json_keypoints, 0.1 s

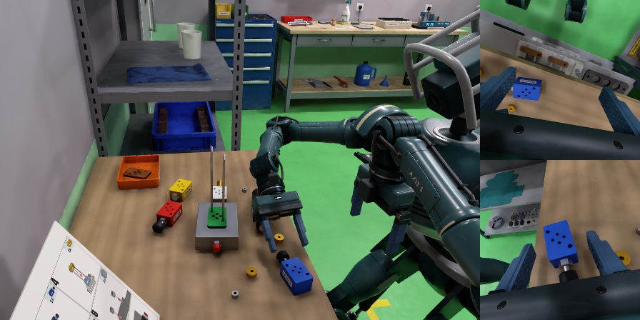R 416 -14 82, 0 86 -51, 100 -1 0, 68. L 290 94 188, 0 0 -100, 0 100 0, 110. Base. Camera 734 556 646, -28 -83 -48, -95 30 3
{"right": {"points": [415.3, -117.8, 142.8, 371.8, -14.1, 81.9, 459.9, -14.7, 81.8]}, "left": {"points": [289.5, 94.2, 307.7, 289.5, 159.2, 187.7, 289.5, 29.2, 187.7]}, "base": [0.0, 0.0, 0.000]}

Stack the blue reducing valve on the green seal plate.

{"right": {"points": [422.2, -110.1, 138.8, 370.0, -9.6, 79.6, 457.7, -2.4, 79.8]}, "left": {"points": [289.6, 94.2, 307.6, 289.6, 159.1, 187.6, 289.6, 29.1, 187.6]}}
